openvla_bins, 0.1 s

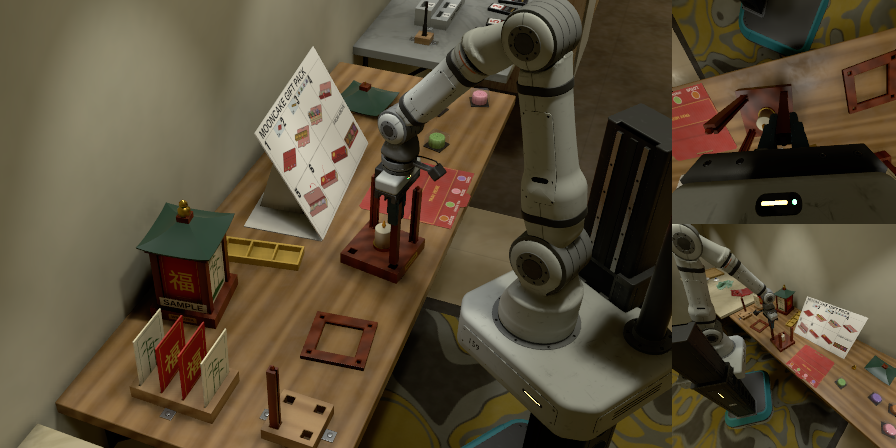R 123 -17 1744, 0 78 62, -50 54 -68, 15. Base. Camera 1242, 1 -78 -62

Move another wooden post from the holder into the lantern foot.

128 130 129 128 128 128 1 128 128 128
